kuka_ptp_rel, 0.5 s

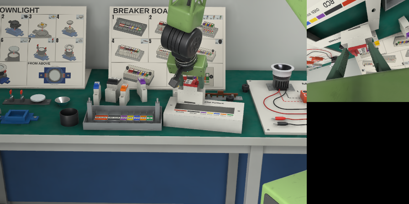R joints -6 48 120 -112 30 -20, 844 -24 100, 42 -41 -81, 70 71 0, 55. Torso joints 736. Base. Camera -426 755 744, 81 -41 -43, -45 -89 0

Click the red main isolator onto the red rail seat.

PTP_REL {A1 3.01, A2 -0.90, A3 -4.19, A4 32.61, A5 -11.95, A6 -34.91}
